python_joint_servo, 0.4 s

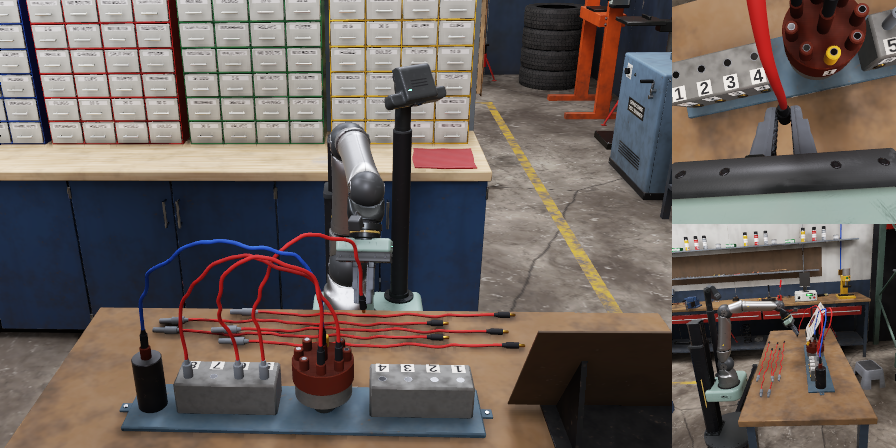R joints 2 2 8 93 -7 56 18, 561 40 194, 50 -3 -86, -14 -99 -4, 13. Torso joints 249. Base. Camera 1818 38 917, -91 -4 -41, -3 100 -2
arm.servo_j([0.027, 0.032, 0.147, 1.619, -0.116, 0.973, 0.306])
arm.gripper.move(0.013)
torso.move(0.249)
base.move(0.000, 0.000, 0.000)

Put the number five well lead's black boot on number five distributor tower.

arm.servo_j([0.090, 0.025, 0.087, 1.697, 0.002, 0.636, 0.020])
arm.gripper.move(0.000)
